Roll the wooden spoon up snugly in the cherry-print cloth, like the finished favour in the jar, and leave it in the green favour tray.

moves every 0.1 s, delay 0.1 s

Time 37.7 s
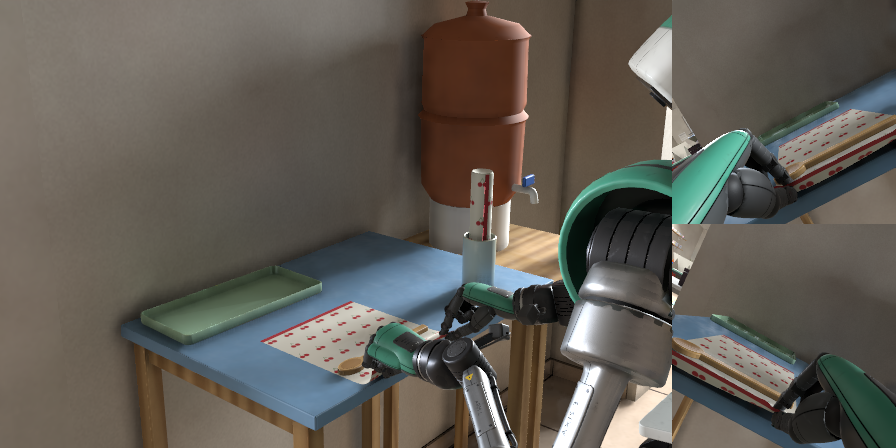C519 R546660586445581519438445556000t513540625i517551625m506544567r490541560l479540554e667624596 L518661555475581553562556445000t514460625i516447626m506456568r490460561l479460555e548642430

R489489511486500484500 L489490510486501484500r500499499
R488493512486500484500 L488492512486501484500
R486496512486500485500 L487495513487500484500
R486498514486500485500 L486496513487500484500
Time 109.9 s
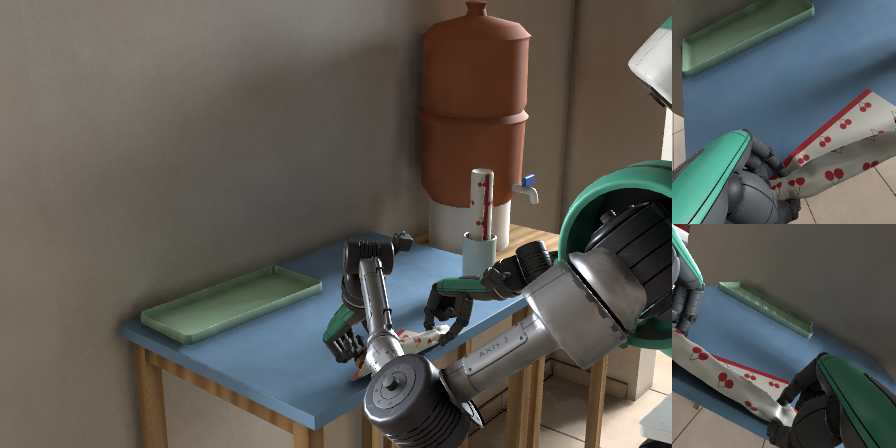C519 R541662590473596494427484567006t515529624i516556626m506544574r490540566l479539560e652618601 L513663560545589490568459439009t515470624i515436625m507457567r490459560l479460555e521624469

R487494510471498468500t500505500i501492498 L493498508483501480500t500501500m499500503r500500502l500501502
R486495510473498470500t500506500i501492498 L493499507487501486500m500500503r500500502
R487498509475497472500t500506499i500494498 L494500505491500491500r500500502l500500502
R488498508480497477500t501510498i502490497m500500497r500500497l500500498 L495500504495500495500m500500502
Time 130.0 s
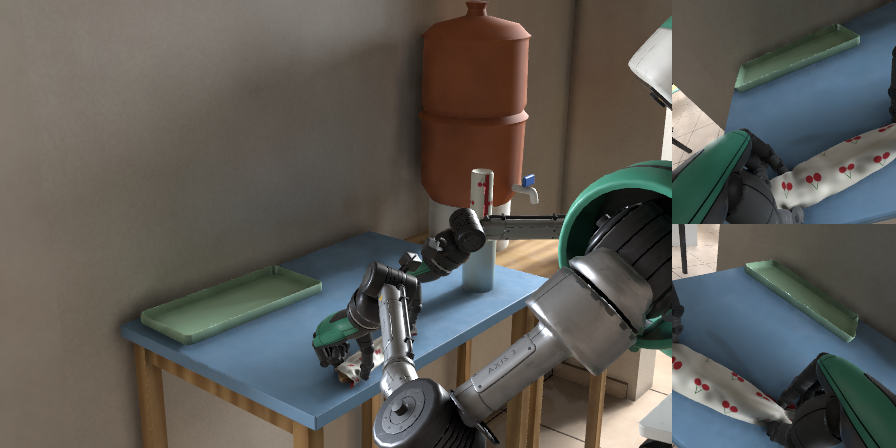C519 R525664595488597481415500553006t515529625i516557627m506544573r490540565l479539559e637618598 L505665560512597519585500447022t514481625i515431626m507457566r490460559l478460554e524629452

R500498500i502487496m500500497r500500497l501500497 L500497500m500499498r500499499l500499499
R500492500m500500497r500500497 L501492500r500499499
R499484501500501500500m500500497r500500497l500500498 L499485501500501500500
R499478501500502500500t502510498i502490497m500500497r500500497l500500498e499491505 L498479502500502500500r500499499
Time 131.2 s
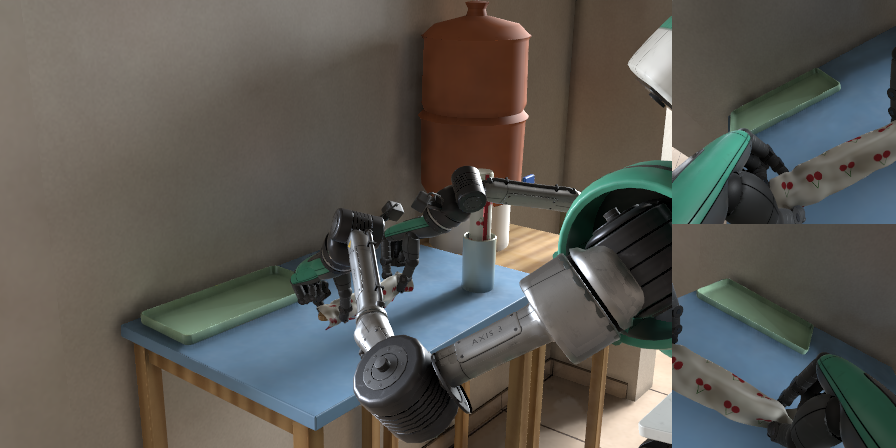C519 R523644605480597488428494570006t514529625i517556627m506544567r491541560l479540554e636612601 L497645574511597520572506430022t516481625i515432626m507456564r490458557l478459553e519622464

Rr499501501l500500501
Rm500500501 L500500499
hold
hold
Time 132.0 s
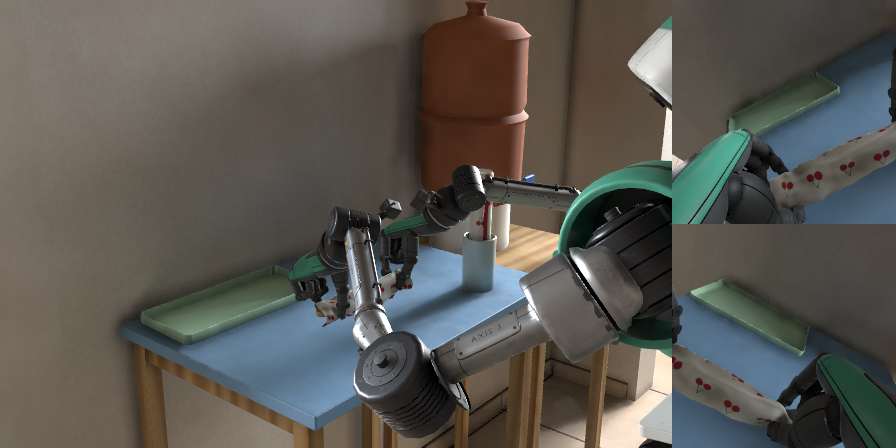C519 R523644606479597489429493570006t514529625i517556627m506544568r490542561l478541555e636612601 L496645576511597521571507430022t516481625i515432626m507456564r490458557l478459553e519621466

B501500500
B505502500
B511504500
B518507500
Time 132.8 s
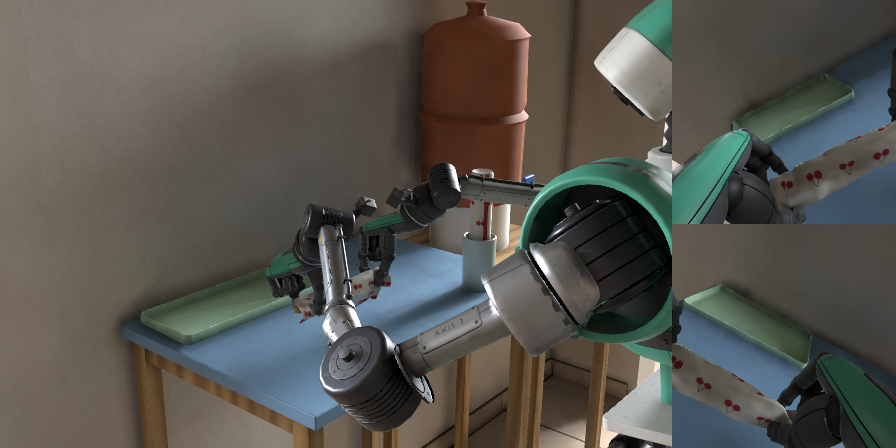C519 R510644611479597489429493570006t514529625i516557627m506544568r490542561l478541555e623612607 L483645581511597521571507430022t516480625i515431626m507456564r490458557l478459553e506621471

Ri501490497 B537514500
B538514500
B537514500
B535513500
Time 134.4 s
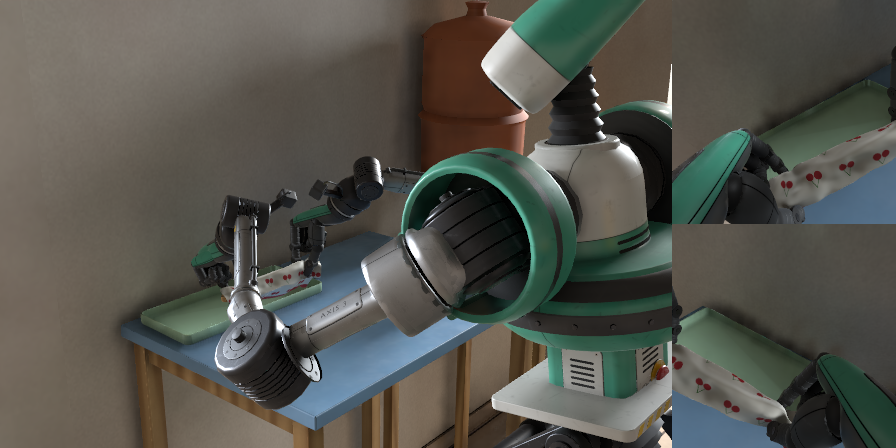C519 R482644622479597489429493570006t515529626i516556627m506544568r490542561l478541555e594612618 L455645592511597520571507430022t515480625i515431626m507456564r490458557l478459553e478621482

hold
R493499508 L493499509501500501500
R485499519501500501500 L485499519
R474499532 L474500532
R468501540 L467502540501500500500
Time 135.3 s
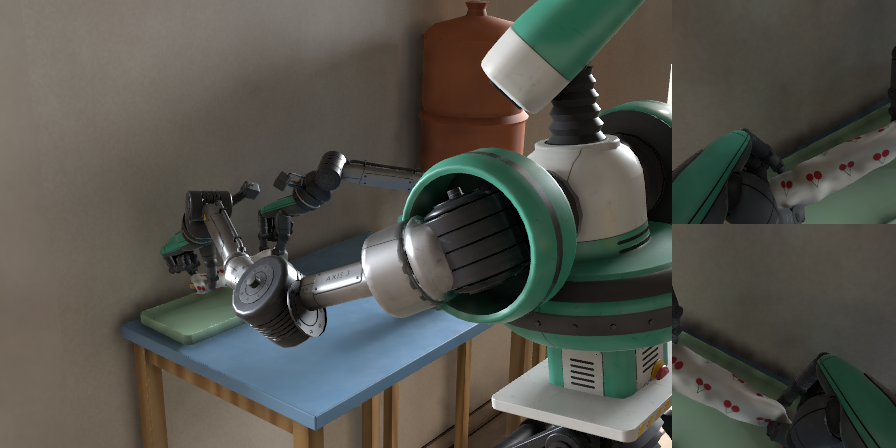C519 R463646644479597489429493570006t515529625i516556627m506544568r490542561l478541555e576606612 L436647615511597521570507429022t515480625i515431626m507456564r490458557l478459553e481612506

R482519520l500500498 L482520520
R489522511m500500498r500501498 L489523511501499502500
R497523503 L497523503
R502520499500500500500 L502521498499499501500
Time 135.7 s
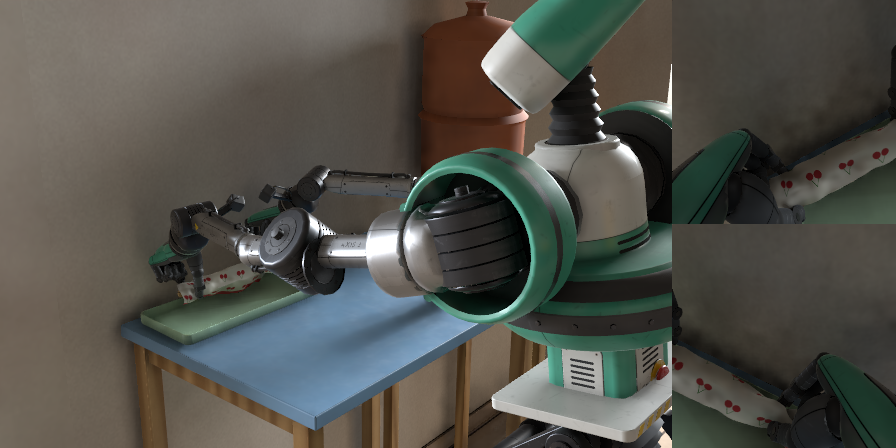C519 R457655651477597490429491570006t514529626i516556627m507544565r490542558l478541553e561602602 L430656622510597522570509429022t516480625i515431626m507456564r490458557l478459553e489601524

R505517496t502512497l501501499 L504518495
R507513494 L506513494500500500500
R507510493499500499500t501511498i501489497l501500500 L507509493500500499500
R507507493499500498500t501510498i501490497m500500501r500500501l500499501 L507506493499500499500
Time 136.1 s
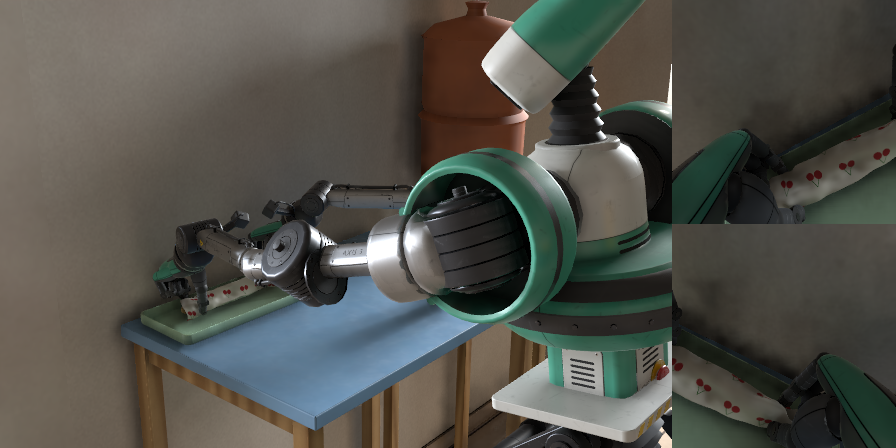C519 R459661650478597490429491570006t514529626i516556627m507544565r490542558l479541552e563605603 L432662620510597522571509430022t516480625i515432626m507456564r490458557l478459553e489605521

R506504494m500500502r500499502l500499502 L505504494
R505503496t501512497 L505502496499500499500
R503501498 L503501498
R501500499499500500500m500500501
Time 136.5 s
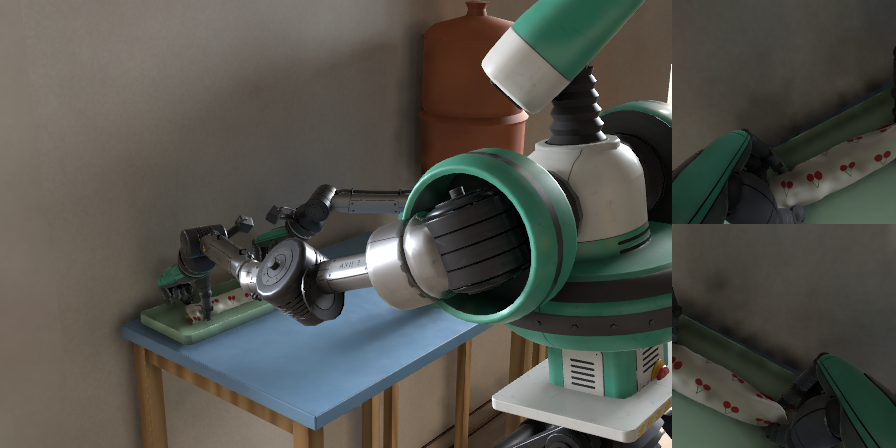C519 R461662648479597489429493570007t514527626i516555626m507544567r490541560l478540554e567608604 L434663618511597521571507430021t515480625i515432626m507456564r490458557l478459553e487610517

hold
Rr500500501 Lt500491499i501510498
Li501511497m500500501r500500501
Lt500490498
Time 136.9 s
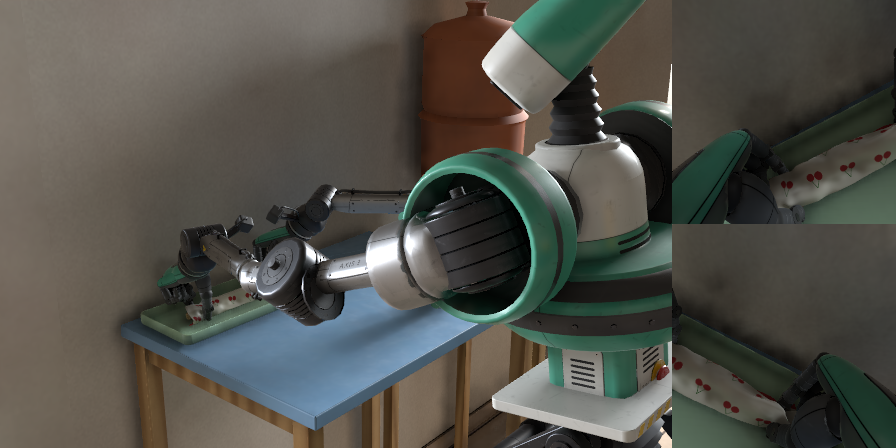C519 R461663647480597488429493570007t514527626i516555626m506544568r490541560l478540554e567608605 L434663618511597520571507430022t515480625i514432626m507456564r490458558l478459553e487610517

Lt500489498i502512497
hold
Lr500500499
Rl501500501
R500499500t501507498i501498499m500500501r500500501 Lt500493499i501507499m500500501r500500501l501500501
Rt501494499i499517502m500500504r500499503l501499502 L500499499t500502500i500495500m500499504r500501504l501502503
Rt501483499i499526500m500500506r500498504l500499504 Lt500510500i500485500m500500504l500501503
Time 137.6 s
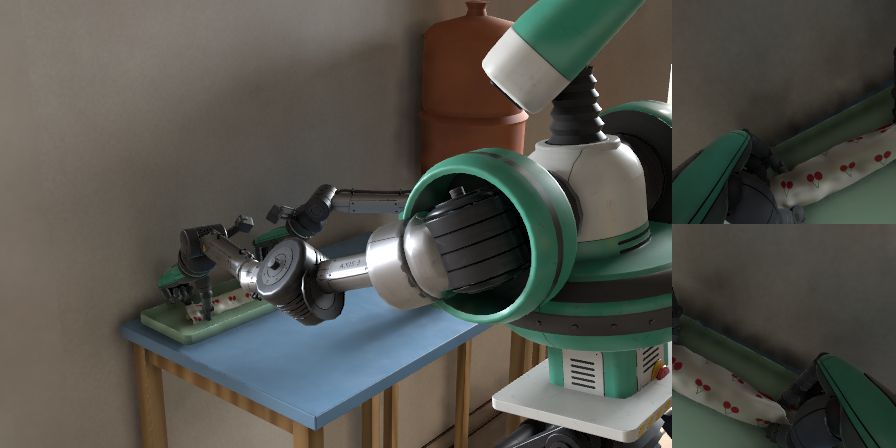C519 R461662647480597488429493570007t515527625i516555626m506544568r490541561l479540555e567608605 L434663618511597520571507430022t515480625i515431626m507456566r490458559l479459553e487610517

R500499500t500481499i499529498l500499504 L500499500t500512499i500484499m500503505r500503504l500501505
R500497500r500500502l500500502 L500498500t499510499m499500505r500502504
R501495500i500508498l500500501e502496504 L501495500t499507499m499500505l501501503
R501486500r500501501 L500486500t500502500m500499503
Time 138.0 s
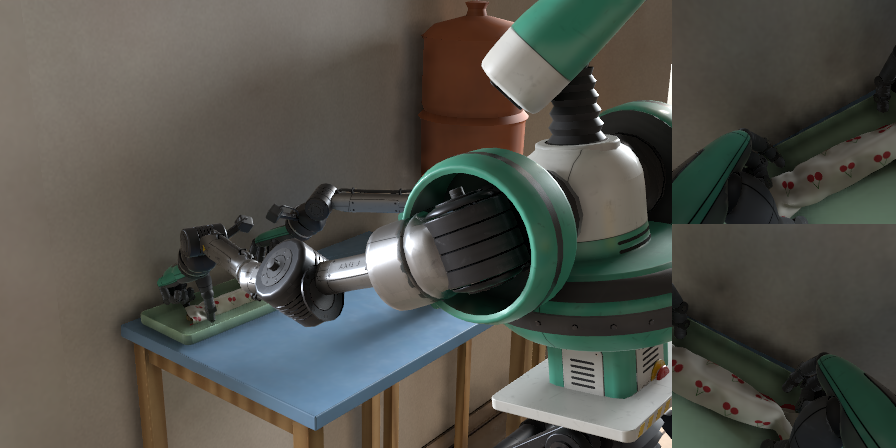C519 R461662647479597488429493570041t515509624i515585625m506544574r490540565l479539559e568608605 L434663618511597520571507430042t515492624i515415625m506456573r490461565l479461559e487610516

R501476500r500500501 L500476500t500499500r500499501l500500501
R502464496501500501500 L503463497502501501500e487498485
R507457493503500502500 L507455493503501502500r500499501e483502476
R512453488503500504500 L512453488503500503500
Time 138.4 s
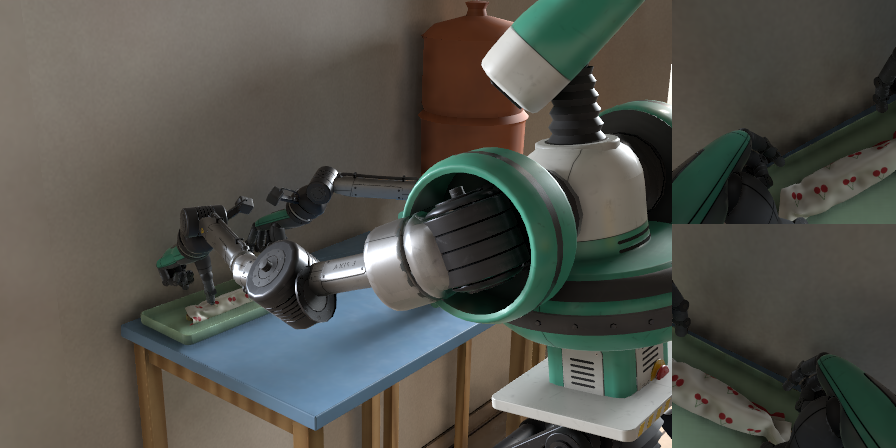C519 R462648646478597491430491570042t515508624i515585625m506544574r490540566l478539560e573605610 L435650617510597522570509430041t515492624i515415625m506456574r490460566l479461560e483610511

R516456485503500504500 L517455485503500503500
R517462485 L518462484502500502500
R515471486 L515471486
R509483491 L509482491
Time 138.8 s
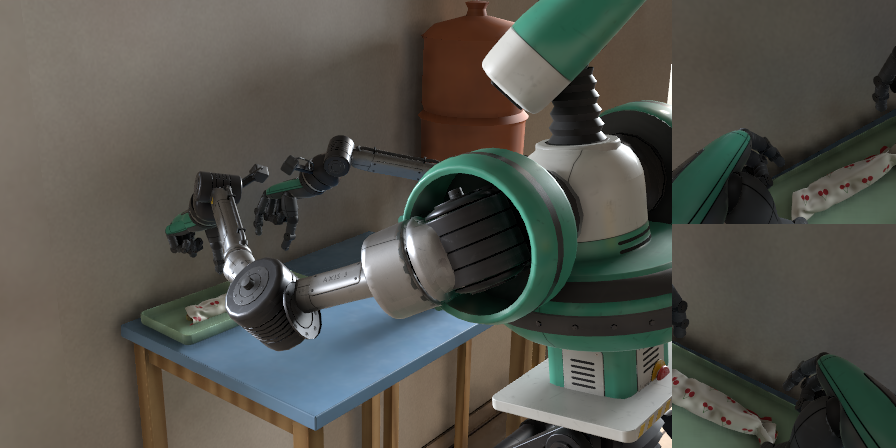C519 R469633641474596494430486570042t515508624i515585625m506544574r490540566l478539560e582605616 L442634611506596526570514430041t515492624i515415625m506456574r490460566l479461560e478612501

R504494496
L501499500
R500500500
hold
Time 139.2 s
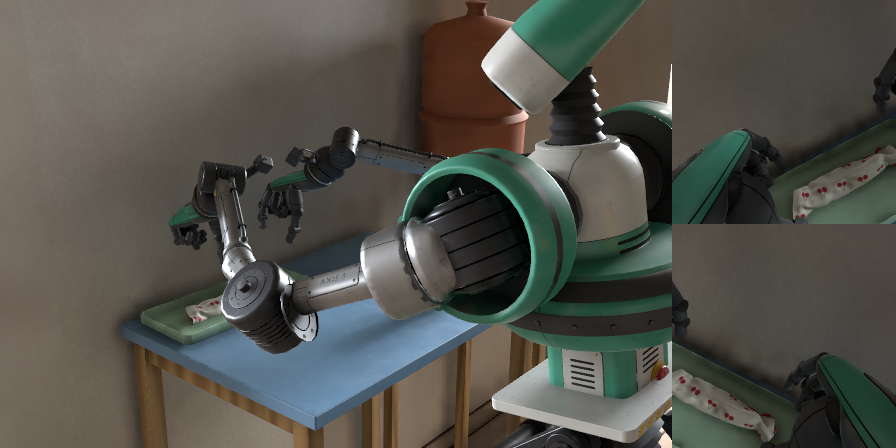C519 R470631640475596493430486570042t515508624i515585625m506544574r490540566l478539560e583605617 L443632610507596525570514430041t515492624i515415625m506456574r490460566l479461560e478612501

hold
hold
hold
hold
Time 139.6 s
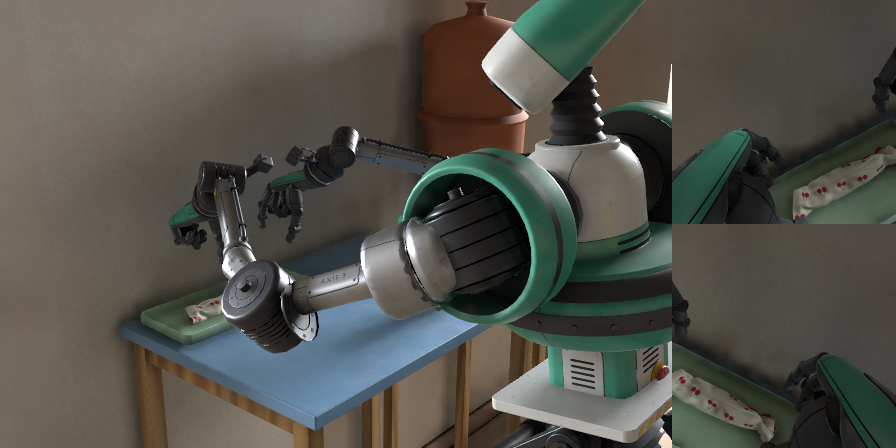C519 R470631640475597493430486570042t515508624i515585625m506544574r490540566l478539560e583604617 L443632610507597525570513430041t515492624i515415625m506456574r490460566l479461560e478612501

hold
hold
hold
hold
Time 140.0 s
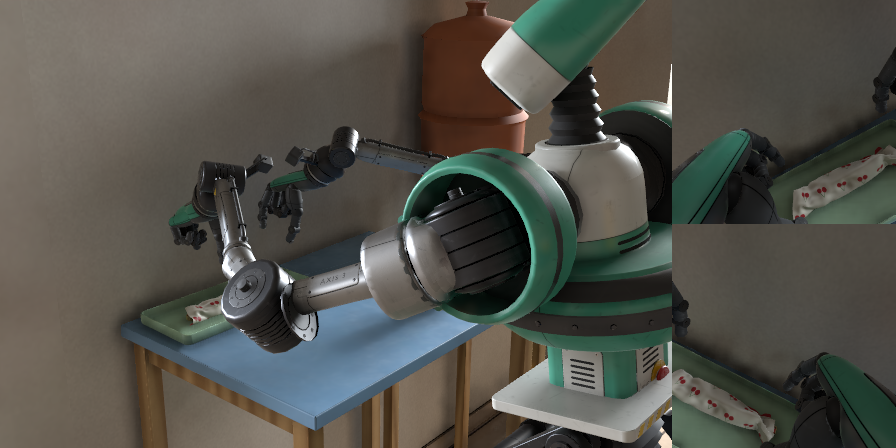C519 R470631640475597493430487570042t515508624i515585625m506544574r490540566l478539560e583604617 L443632610507597525570513430041t515492624i515415625m506456574r490460566l479461560e478612501

done
